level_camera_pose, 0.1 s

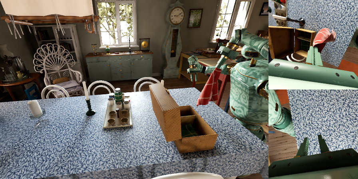R 597 505 1201, 4 89 -45, -99 0 -10, 31. L 565 258 845, -40 92 -1, 92 40 3, 1. Base. Camera 683, -1 44 90, 100 3 0
R649626550504589455401500490031 L641565461460592499592540503001 B500500500

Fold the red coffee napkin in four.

L640562467458591497591542506000
